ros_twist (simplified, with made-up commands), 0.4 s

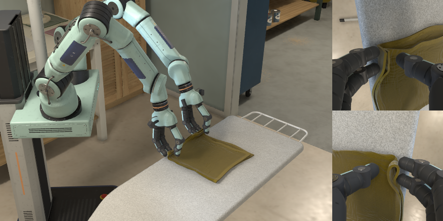R 513 -378 914, 22 -23 -95, -68 67 -31, 29, tips 0 -25 177, 15 26 178, -15 27 178. L 646 -233 917, 33 -33 -88, 62 -63 47, 25, tips 0 25 176, 15 -22 178, -15 -24 178. Camera 419 -1880 1950, 4 87 -49, 100 -5 0

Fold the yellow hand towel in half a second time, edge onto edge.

right_twist: {linear: {x: -0.005, y: 0.004, z: -0.006}, angular: {x: 0.04, y: 0.04, z: 0.00}}
right_gripper: {position: 0.016}
right_thumb: {thumb_x: 0.000, thumb_y: 0.015, thumb_z: 0.000}
right_index: {index_x: 0.000, index_y: -0.011, index_z: 0.000}
right_middle: {middle_x: 0.000, middle_y: -0.011, middle_z: 0.000}
left_twist: {linear: {x: -0.005, y: 0.003, z: -0.010}, angular: {x: 0.04, y: 0.05, z: 0.00}}
left_gripper: {position: 0.009}
left_thumb: {thumb_x: 0.000, thumb_y: -0.015, thumb_z: 0.000}
left_index: {index_x: 0.000, index_y: 0.017, index_z: 0.000}
left_middle: {middle_x: 0.000, middle_y: 0.016, middle_z: 0.000}
